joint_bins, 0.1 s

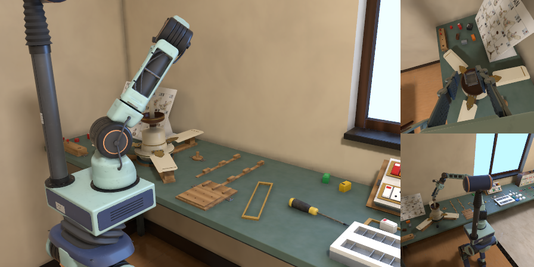R joints 20 39 72 81 -12 60 -47, 501 367 365, 0 57 -82, 100 0 -1, 44. Torso joints 323. Base. Camera -604 -953 689, 70 65 -31, 67 -74 -3

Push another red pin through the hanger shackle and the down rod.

128 128 128 128 128 128 128 81 128 123 135 128
